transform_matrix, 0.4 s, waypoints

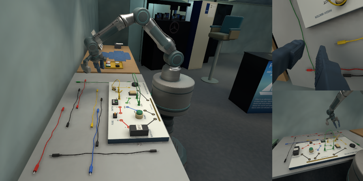R 571 188 173, -2 -46 -89, 26 85 -45, 26. Base. Camera 56 1347 629, 17 -88 -44, -97 -22 7
matrix: -0.964 0.264 -0.024 0.571 0.245 0.852 -0.462 0.188 -0.102 -0.451 -0.887 0.173; gripper: 0.026
base: 0.000 0.000 0.000

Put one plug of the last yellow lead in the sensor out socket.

matrix: -0.982 -0.187 0.020 0.574 -0.164 0.803 -0.573 0.194 0.091 -0.566 -0.819 0.152
base: 0.001 -0.001 0.000
